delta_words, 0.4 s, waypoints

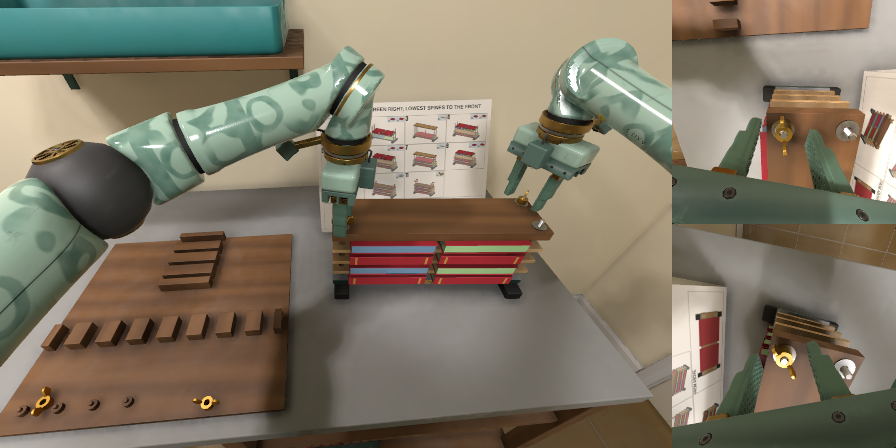R 355 324 437, 0 100 0, 47 0 -88, 47. L 12 322 370, -1 100 -1, 20 1 98, 47. Base. Head 0 42. Camera 502, 0 67 74, 100 0 0

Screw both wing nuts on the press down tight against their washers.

R left 1 tipaway 0 L up 1 tipaway 0 B500500500
